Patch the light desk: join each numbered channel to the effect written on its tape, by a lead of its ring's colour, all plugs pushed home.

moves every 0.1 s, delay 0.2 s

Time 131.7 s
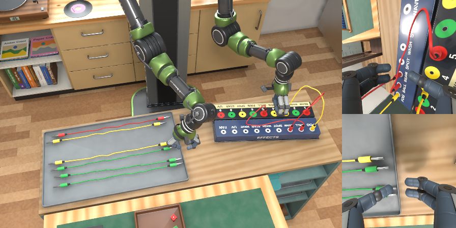C554 R511802433500600500598500519022t500480629i512519631m488519630e477730505 L612787464502579438498562579030t500524630i512477630m488477631e559751552

R440496497493519496500t500500501i500499501m500499501 L500511492504500500500
R432495497493521496500 L500511491504500500500
R429495497492523496500 L500511492504500500500
R427495496492523496500 L500511493504500500500
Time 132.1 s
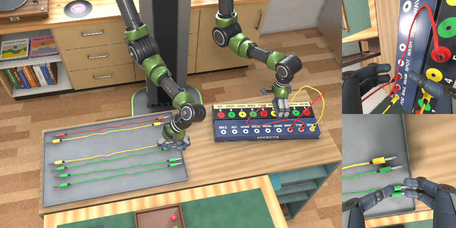C554 R499802432502600495600498507017t500483628i512517630m488517630e469736508 L612790463502580441498559580030t500524630i512477630m488477631e561750550

R427496496491524496500 L500510493503500500500
R427496496491524496500 L500509494503500500500
R427496496492524496500 L499508495503500500500
R427496496492523496500 L499507495
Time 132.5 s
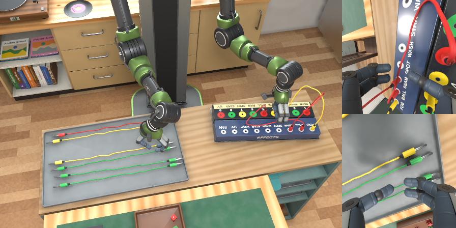C554 R478800430505599486598493483018t500482630i512517631m488517631e457742514 L613794460502583444498556583030t500524630i512477630m488477631e562749547

R427498496493523496500 L499507496503500500500
R427500496494523497500 L500507496
R428503495495524497500 L500506497502500500500
R428506495496524497500 L500505497502500500500
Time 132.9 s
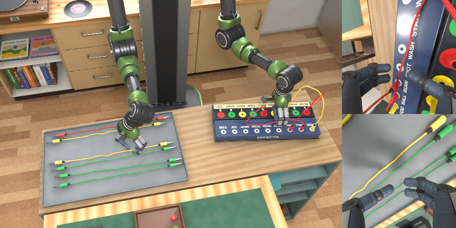C554 R455800428505597476591486460018t500482630i512517631m488517631e448745519 L612797458502584446498554584030t500524630i512477630m488477631e563749544

R428508495497524497500
R428509495498523496500
R428509495498523496500
R428510495498523496500
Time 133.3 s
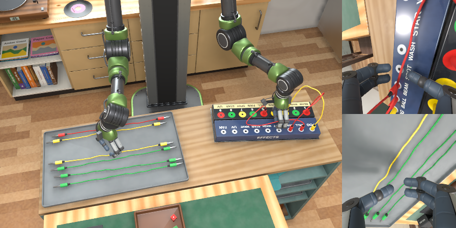C554 R433801426502596471577480440018t500482630i512517631m488517631e442745518 L613799457502586448498552586030t500524630i512477630m488477631e564748543

R428509495498524497500
R429509496499524497500
R431508496499523497500
R436508496499521497500
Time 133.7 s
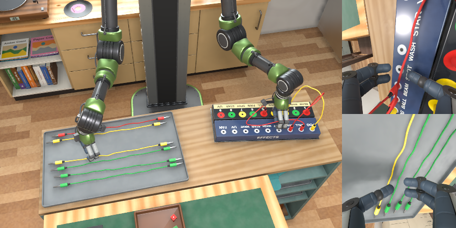C554 R411804424499595469559476423018t500482630i512517631m488517631e434743514 L613799457502586449498551586030t500524630i512477630m488477631e564748543

R447506497499517498500
R461504498499513498500
R477502499
hold
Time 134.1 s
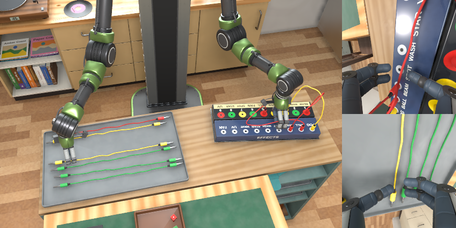C554 R391807423495595469539473412018t500482630i512517631m488517631e426739507 L613799457502586449498551586030t500524630i512477630m488477631e564748543

R496500501
hold
hold
hold
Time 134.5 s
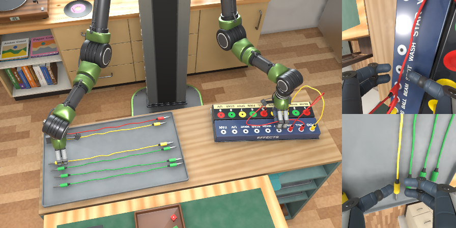C554 R385808422494595469533473410018t500482630i512517631m488517631e423737505 L612799457502586449498551586030t500524630i512477630m488477631e564748543

hold
hold
L501500501
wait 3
L500499501
hold
hold
Lt500495500i500505500m500505500
hold
Lt500495500m500505500
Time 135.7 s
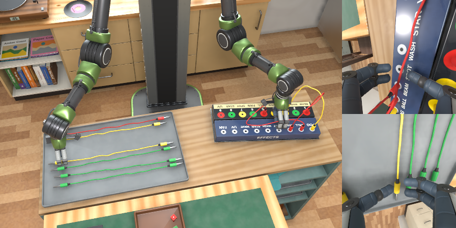C554 R385808422494595469533473410018t500482630i512517631m488517631e423737505 L613799457502586449498551586030t500524630i512477630m488477631e564748543

Lt500495500i500505500m500505500
Lt500495500i500505500m500505500
Lt500495500i500505500m500505500
Lt500495500i500505500m500505500
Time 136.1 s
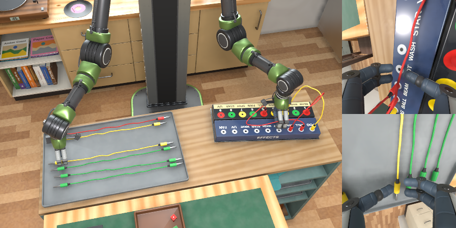C554 R385808422494595469533473410018t500482630i512517631m488517631e423737505 L613799457502586449498551586019t500518630i512482630m488482631e564748543

Lt500495500i500505500m500505500
Lt500495500i500505500m500505500
Lt500495500i500505500m500505500
Lt500495500i500505500m500505500
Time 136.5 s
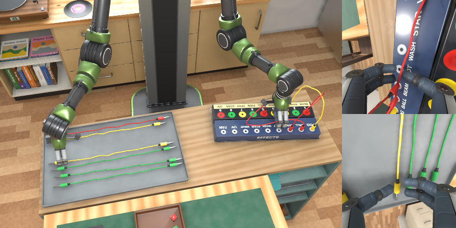C554 R385808422494595469533473410018t500482630i512517631m488517631e423737505 L613799457502586449498551586008t500512630i512488630m488488631e564748543

Lt500496500i500505500m500505500
Lt500498498i500501499m500502499
Lt500491494i500507496m500507496
Lt500484487i500512492m500512492
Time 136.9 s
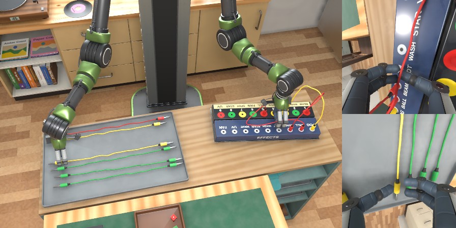C554 R385808422494595469533473410018t500482630i512517631m488517631e423737505 L613799457502586449498551586000t500507630i512493631m488493631e564748543

Lt500481483i500516489m500516489
Lt500484486i500514491
Lt500486489m500513492
hold
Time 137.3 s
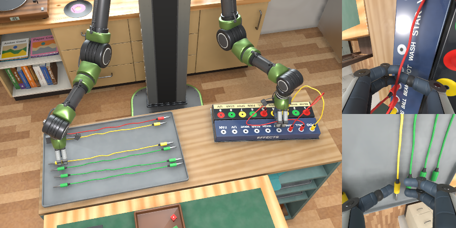C554 R385808422494595469533473410018t500482630i512517631m488517631e423737505 L613799457502586449498551586000t500500624i512498628m488498628e564748543

hold
L500498501499500500500i500512493
L500495501498500500500m500513492
L501490502496500500500
L501485502494500500500t500487489
L501482502492500500500t500486489i500512492
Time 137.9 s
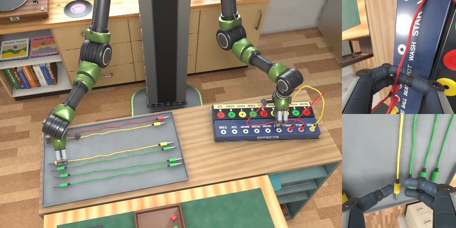C554 R385808422494595469533473410018t500482630i512517631m488517631e423737505 L613798457502585448498552585000t500499624i512499627m488499628e564748543

L501480502491500500500
L501481502492500500500
L501483502493500500500
L501488501i500513492
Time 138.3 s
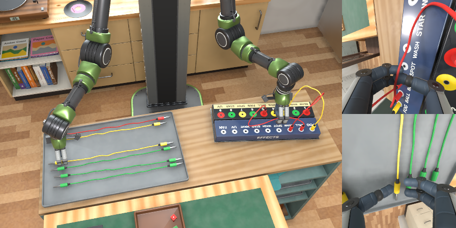C554 R385808422494595469533473410018t500482630i512517631m488517631e423737505 L613793457502581441498559581000t500498624i512500628m488499628e563749545

L500493501497500500500
Lm500513492
Lm500513491
Lt500486488m500514491
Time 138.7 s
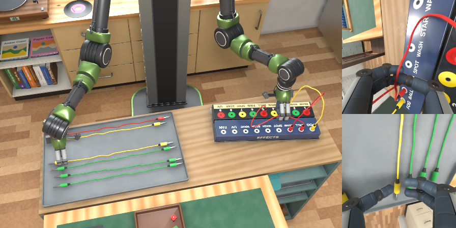C554 R385808422494595469533473410018t500482630i512517631m488517631e423737505 L613789457502578437498563578000t500498625i512500628m488499628e562750547

L500499501
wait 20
L500498501
L500495501499500500500
L501493502
L501492502
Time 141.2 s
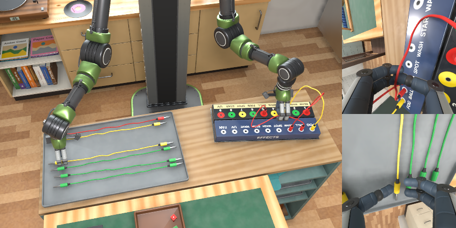C554 R385808422494595469533473410018t500482630i512517631m488517631e423737505 L613789457502578437498563578000t500498625i512500628m488500628e562750547

L501492502499500500500
L500492502
L500491501498500500500
L500491502
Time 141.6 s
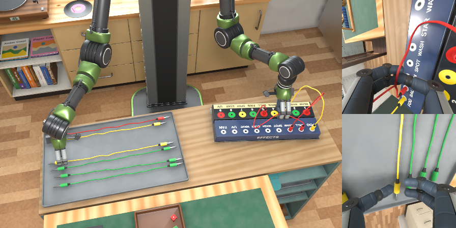C554 R385808422494595469533473410018t500482630i512517631m488517631e423737505 L614787457502577436498564577000t500498625i512500628m488500628e562750548

L501491502
L501491502499500500500
L501491501
L501491501498500499500
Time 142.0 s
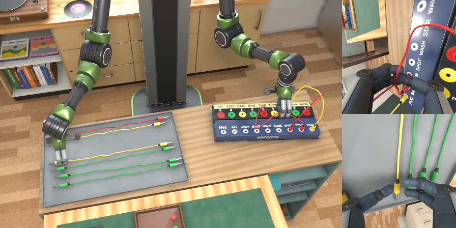C554 R385808422494595469533473410018t500482630i512517631m488517631e423737505 L614784458502576435498565576000t500498625i512500628m488500628e562750548

L501491501
L500491502498500500500
L500491502498500500500
L501491502
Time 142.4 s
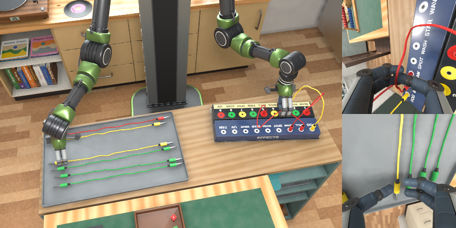C554 R385808422494595469533473410018t500482630i512517631m488517631e423737505 L614782458503575434498566575000t500498625i512500628m488500628e562750548

L501492502498500500500
L501492502498500500500
L501492502498500500500
L501491502497500500500
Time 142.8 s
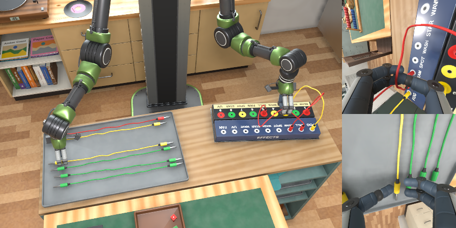C554 R385808422494595469533473410018t500482630i512517631m488517631e423737505 L614779458502574433498567574000t500498625i512500628m488500628e562750548

L501491502
L501491502497500500500
L501491502497500500500
L501491502
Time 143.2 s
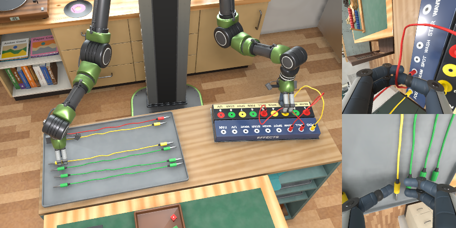C554 R385808422494595469533473410018t500482630i512517631m488517631e423737505 L615777458502572431498569572000t500498625i512500628m488500628e562750549

L501491502497500499500
L501491502
L501491503497500500500
L501491503497500500500
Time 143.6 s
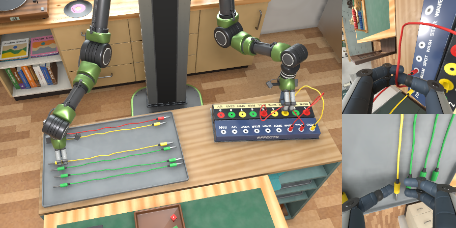C554 R385808422494595469533473410018t500482630i512517631m488517631e423737505 L615774458502570429498571570000t500498625i512500628m488500628e562750549

L501492503497500500500
L501492502497500500500
L501491502497500500500
L501491502497500500500
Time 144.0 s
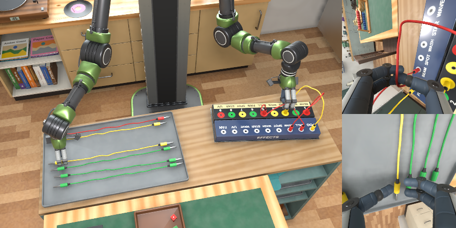C554 R385808422494595469533473410018t500482630i512517631m488517631e423737505 L615772459502568427498573568000t500498625i512500628m488500628e562750550

L501491502
L501491502497500500500
L501491502
L501491502497500500500
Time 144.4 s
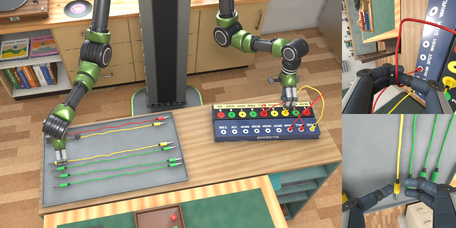C554 R385808422494595469533473410018t500482630i512517631m488517631e423737505 L616770459502566425498575566000t500498625i512500628m488500628e562750550

L502492503497500500500
L502492503
L502492503497500499500
L501491502
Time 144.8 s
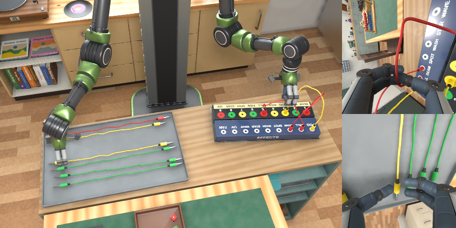C554 R385808422494595469533473410018t500482630i512517631m488517631e423737505 L616767459502564423498577564000t500498625i512500628m488500628e562750551

L501491502497500500500
L501491502497500500500
L501491502497500500500
L502491502
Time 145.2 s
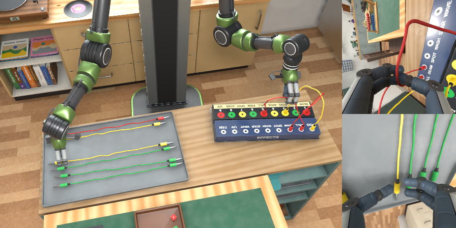C554 R385808422494595469533473410018t500482630i512517631m488517631e423737505 L617765460503562421499579562000t500498625i512500628m488500628e562750551

L502491502497500500500
L502491502
L501492503497500500500
L501492503497500500500
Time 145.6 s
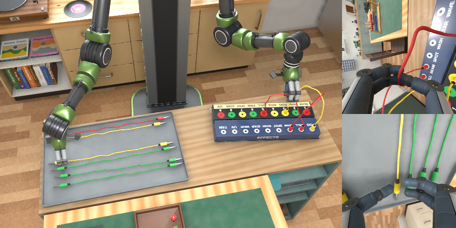C554 R385808422494595469533473410018t500482630i512517631m488517631e423737505 L617762460503560420499580560000t500498625i512500628m488500628e562750551

L501492503
L502492502497500500500
L502492502
hold
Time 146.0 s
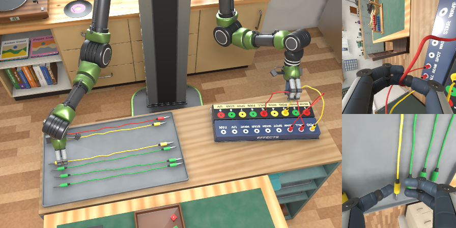C554 R385808422494595469533473410018t500482630i512517631m488517631e423737505 L618760460502557418499582557000t500498625i512500628m488500628e562750552

hold
hold
hold
hold
hold
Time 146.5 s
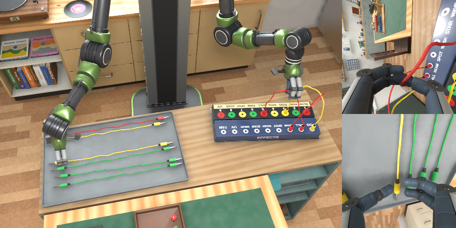C554 R385808422494595469533473410018t500482630i512517631m488517631e423737505 L618758461502556417499583556000t500498625i512500628m488500628e562750552

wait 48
Lt500488490i500510493m500510493
Lt500504500i500495500m500495500
Lt500521505i500477504m500478504
Lt500532506i500472504m500472504
Lt500534506
L500499501i500482501m500482501
Lt500510500m500490500
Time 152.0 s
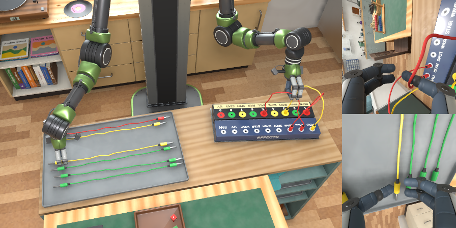C554 R385808422494595469533473410018t500482630i512517631m488517631e423737505 L618758461502556417499583556022t500520630i512480632m488481632e562750552

Lt500503500
hold
hold
hold
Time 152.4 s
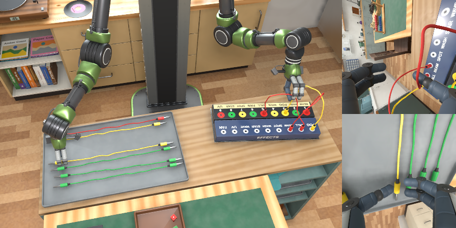C554 R385808422494595469533473410018t500482630i512517631m488517631e423737505 L618758461502556417499583556050t500535631i512467632m488468632e562750552

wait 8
L500500502
L500502504
L500503506
L500504508
L500505509
L499505511
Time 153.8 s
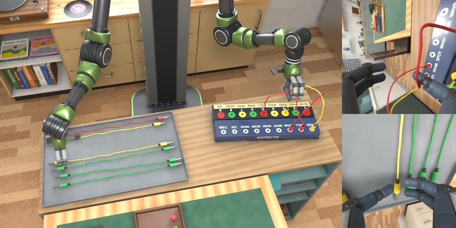C554 R385808422494595469533473410018t500482630i512517631m488517631e423737505 L618759461502556417499583556050t500535631i512467632m488467632e562750552

L499504513
L498503517
L498502520
L498501522
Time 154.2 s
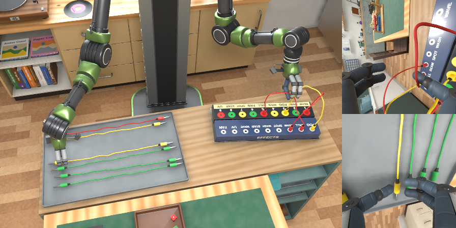C554 R385808422494595469533473410018t500482630i512517631m488517631e423737505 L618761465502556417499583556050t500535631i512467632m488467632e560751555

L498500523
L498500524
L498500524
L498501522
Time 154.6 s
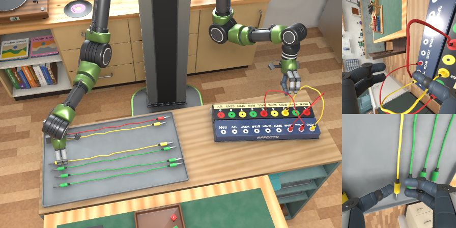C554 R385808422494595469533473410018t500482630i512517631m488517631e423737505 L617761471503556417499583556050t500535631i512467632m488467632e557751558

L498500518
L498500514
hold
hold
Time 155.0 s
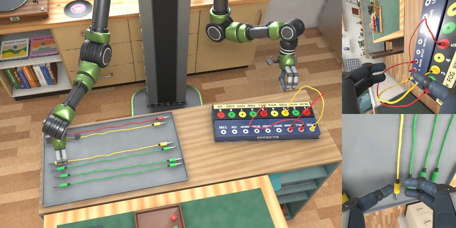C554 R385808422494595469533473410018t500482630i512517631m488517631e423737505 L617761477502556417499583556050t500535631i512467632m488467632e554752561

hold
hold
hold
L499504497501499500500t500496499i500503499m500503499
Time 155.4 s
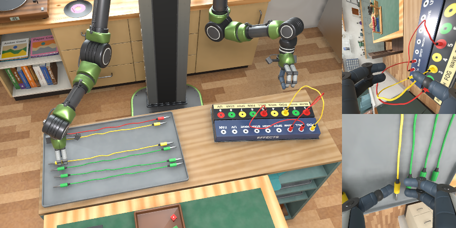C554 R385808422494595469533473410018t500482630i512517631m488517631e423737504 L616761478502556417499583556050t500535631i512467632m488467632e553752562

L498509493503498500500t500494499i500505499m500505499
L496517485506497500500i500505499m500504499
L494523479508496500500t500495499m500503499
L492528475510496500500i500503499m500502499
L491530472511495500500t500494497i500505498m500505498
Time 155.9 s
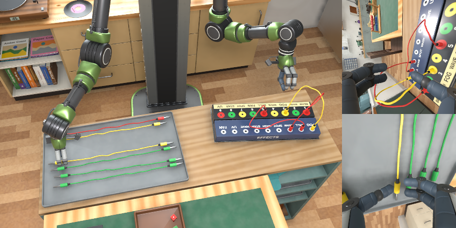C554 R385808422494595469533473410018t500482630i512517631m488517631e423737505 L616763477504558419498581558042t500530630i512471631m488471631e553752562

L491530472511495500500t500497500i500504500m500503500
L491530473511495501500t500495498i500504499m500504499
L492529474511495501500t500489495i500508497m500508497
L492528476510496501500t500499500i500502500m500502500
